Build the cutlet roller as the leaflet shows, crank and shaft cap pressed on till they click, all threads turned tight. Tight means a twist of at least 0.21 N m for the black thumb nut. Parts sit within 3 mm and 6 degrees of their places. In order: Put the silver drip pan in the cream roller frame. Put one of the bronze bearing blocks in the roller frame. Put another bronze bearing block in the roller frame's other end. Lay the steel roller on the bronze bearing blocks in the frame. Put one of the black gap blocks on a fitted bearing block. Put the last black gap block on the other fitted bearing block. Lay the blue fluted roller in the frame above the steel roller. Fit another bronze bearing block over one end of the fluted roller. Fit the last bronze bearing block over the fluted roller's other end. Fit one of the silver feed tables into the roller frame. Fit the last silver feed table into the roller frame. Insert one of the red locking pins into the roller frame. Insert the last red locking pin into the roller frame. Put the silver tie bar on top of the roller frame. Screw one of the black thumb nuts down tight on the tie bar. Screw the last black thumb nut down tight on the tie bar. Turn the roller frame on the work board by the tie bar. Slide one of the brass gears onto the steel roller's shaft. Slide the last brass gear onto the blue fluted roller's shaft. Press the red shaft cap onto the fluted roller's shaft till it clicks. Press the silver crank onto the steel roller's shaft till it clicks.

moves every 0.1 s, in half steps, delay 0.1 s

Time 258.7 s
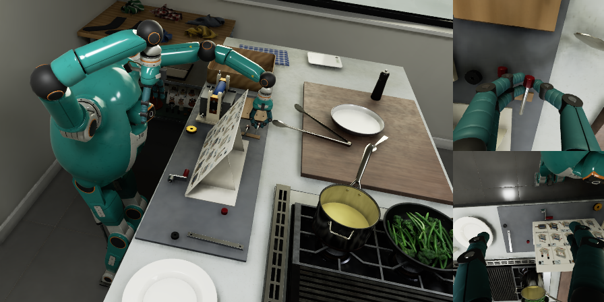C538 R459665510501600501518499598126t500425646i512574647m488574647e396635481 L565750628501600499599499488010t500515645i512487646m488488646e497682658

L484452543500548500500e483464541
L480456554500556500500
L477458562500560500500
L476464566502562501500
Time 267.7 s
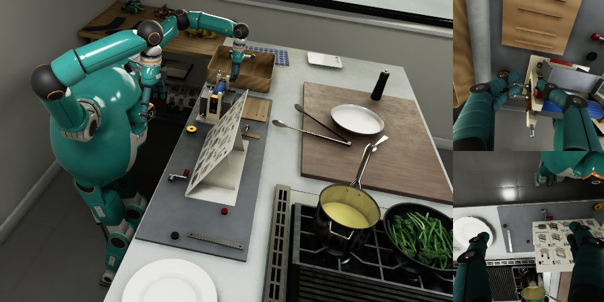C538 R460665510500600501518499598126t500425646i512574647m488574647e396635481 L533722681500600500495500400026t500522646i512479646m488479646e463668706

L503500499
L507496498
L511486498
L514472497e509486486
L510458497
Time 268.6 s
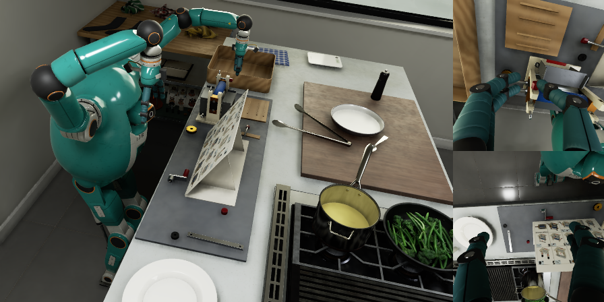C538 R459665510501600501518499598126t500425646i512574647m488574647e396635481 L535711680500600499495499400026t500522646i512479646m488479646e466665702

hold
hold
hold
L503506491500494500500i500499500m500499500
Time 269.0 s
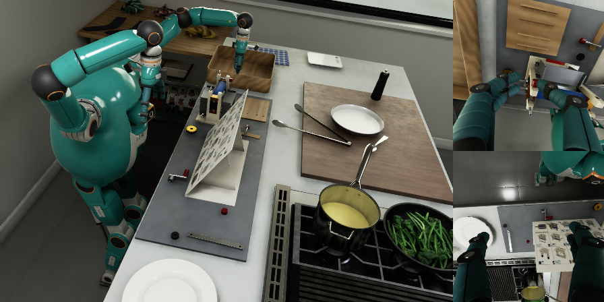C538 R460665510500600501518499598126t500425646i512574647m488574647e396635481 L535709680500600499495499400026t500522646i512479646m488479646e466664702

L508512479500484500500
L511520464500472500500
L517528449501460498500
L522536436503448499500
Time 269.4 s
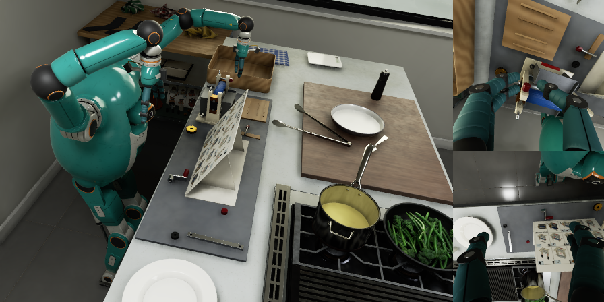C538 R460665511501600501518499598126t500425646i512574647m488574647e396635481 L537712675500600499510499401027t500522646i512478646m488478646e468664700

L524540428500442500500
L525542422500438500500e537498458
L525542422500438500500
L526540422501438498500
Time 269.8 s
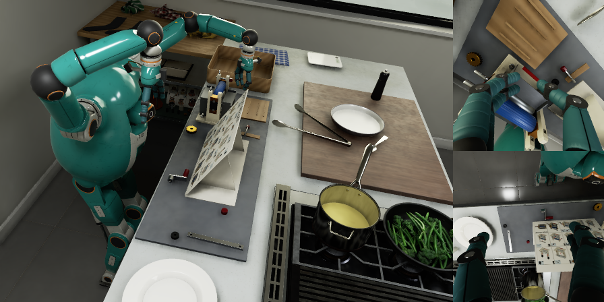C538 R460665511501600501518499598126t500425646i512574647m488574647e396635481 L543721659499600500552500414027t500522646i512478646m488478646e476665693

L526544424501438498500
L526544424499438497500
L524544424498438499500
L521548431500438500500
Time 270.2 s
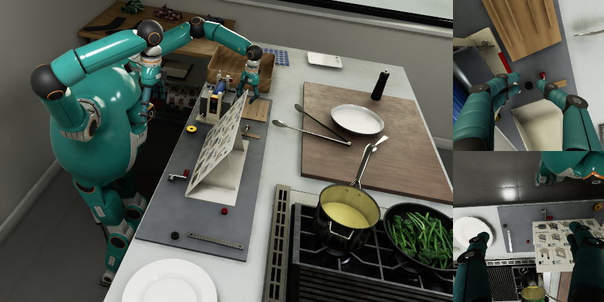C538 R460665510500600501518499598126t500425646i512574647m488574647e396635481 L548730642500600500585500447027t500522646i512478646m488478646e484666682

L519554443501440498500e529514451
L513556460501450498500e520514463
L508552473500462500500
L505544487498476499500
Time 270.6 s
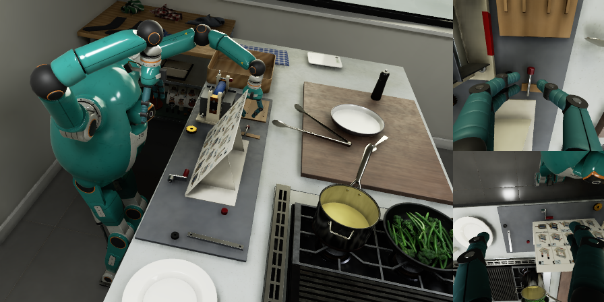C538 R460665510501600501518499598126t500425646i512574647m488574647e396635481 L552742631500600500599500484027t500522646i512478646m488478646e490670671

L501534496498488499500
L499516502
L499506502500498500500
L500500500
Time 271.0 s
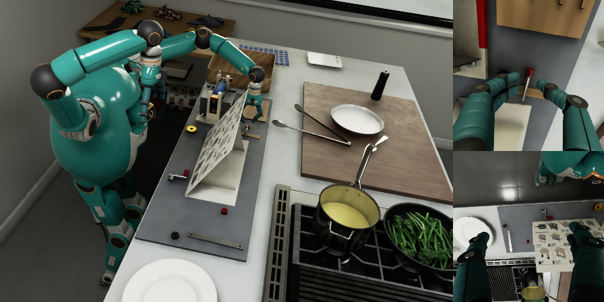C538 R460665511500600501518499598126t500425646i512574647m488574647e396635482 L552747630500600500600500493027t500522646i512478646m488478646e492673670

hold
hold
L500504500
L500508500
L502516501
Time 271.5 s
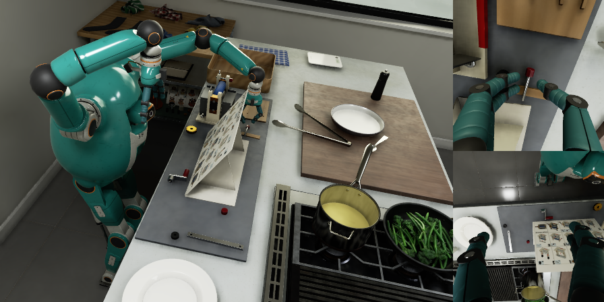C538 R460665510501600501518499598126t500425646i512574647m488574647e396635482 L552748630500600500600500493027t500522646i512478646m488478646e492673670

L502520501
L502524501500498500500
L502526501
L501526503498498499500
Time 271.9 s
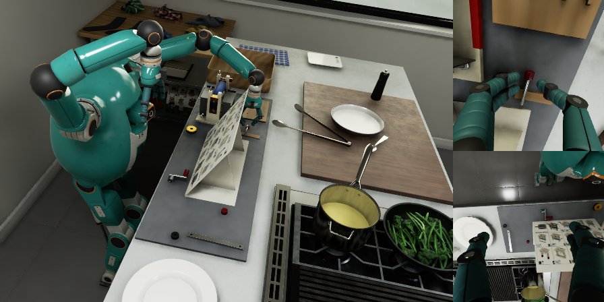C538 R460665510500600501518499598126t500425646i512574647m488574647e396635482 L553752630500600500600500494027t500522646i512478646m488478646e493675669

L501522503
L502516501
L503510499
L500506500
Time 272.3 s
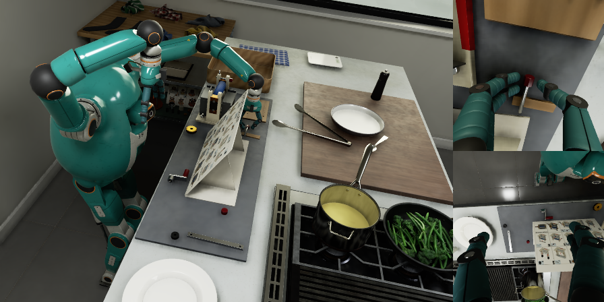C538 R460665511501600501518499598126t500425646i512574647m488574647e396635482 L553757630500600499600500495027t500522646i512478646m488478646e493678669

hold
hold
Lt500495500i500508500m500508500
Li500510500m500510500
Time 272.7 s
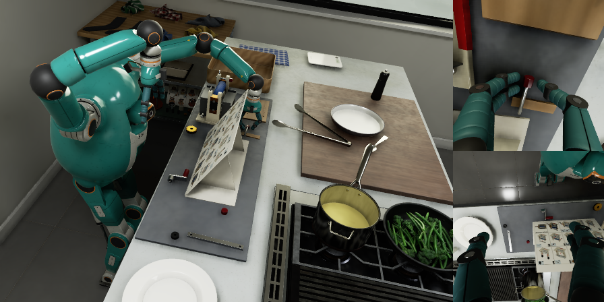C538 R459665510501600501518499598126t500425646i512574647m488574647e396635482 L553757630500600499600500495027t500523646i512479646m488478646e493678669

Lt500494500i500505500m500505500
Lt500494500i500505500m500505500
Lt500494499
Li500503499m500503499
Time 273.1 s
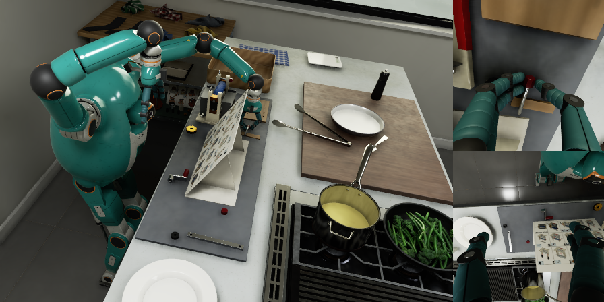C538 R460665510500600501518499598126t500425646i512574647m488574647e396635482 L553757630501600499600499495015t500518646i512486647m488486647e493678669

Lt500490496i500507497m500507497
Lt500484493i500511495m500511495
L500498500t500482492i500512495m500512495
L500492500i500513495
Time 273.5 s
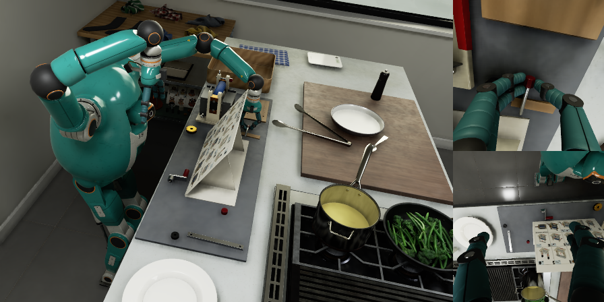C538 R460665510500600501518499598126t500425646i512574647m488574647e396635482 L553757630500600499600500495011t500516645i512488646m488489646e493678669

L498480499500504500500
L496468499500510500500
L494460500500522500500
L489456500500536500500
